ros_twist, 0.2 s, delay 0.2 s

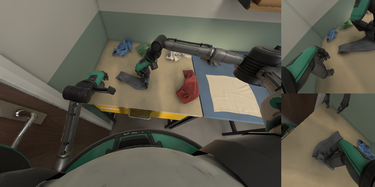R 456 -87 856, -8 -26 -96, 25 93 -27, 3, tips 15 33 126, 20 51 126, 4 52 125, -13 47 122, -27 49 109. L 418 141 884, 26 -3 -97, -96 10 -26, 41, tips 15 -19 124, 21 -75 125, 4 -75 125, -13 -75 122, -28 -77 109. Base. Head -8 57. Camera 102 -10 1321, 46 -7 -88, -13 -99 1

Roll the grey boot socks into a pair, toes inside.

right_twist: {linear: {x: 0.021, y: 0.051, z: -0.003}, angular: {x: -0.49, y: 0.16, z: -0.11}}
right_gripper: {position: 0.000}
right_thumb: {thumb_x: 0.000, thumb_y: 0.000, thumb_z: 0.000}
right_index: {index_x: 0.000, index_y: 0.000, index_z: 0.000}
right_middle: {middle_x: 0.000, middle_y: 0.000, middle_z: 0.000}
right_ring: {ring_x: 0.000, ring_y: 0.000, ring_z: 0.000}
right_little: {little_x: 0.000, little_y: 0.000, little_z: 0.000}
left_twist: {linear: {x: 0.000, y: 0.000, z: 0.000}, angular: {x: 0.00, y: 0.00, z: 0.00}}
left_gripper: {position: 0.041}
left_thumb: {thumb_x: 0.000, thumb_y: 0.000, thumb_z: 0.000}
left_index: {index_x: 0.000, index_y: 0.000, index_z: 0.000}
left_middle: {middle_x: 0.000, middle_y: 0.000, middle_z: 0.000}
left_ring: {ring_x: 0.000, ring_y: 0.000, ring_z: 0.000}
left_little: {little_x: 0.000, little_y: 0.000, little_z: 0.000}
cmd_vel: {linear: {x: 0.000, y: 0.000}, angular: {z: 0.00}}
head: {pan: 0.00, tilt: 0.00}
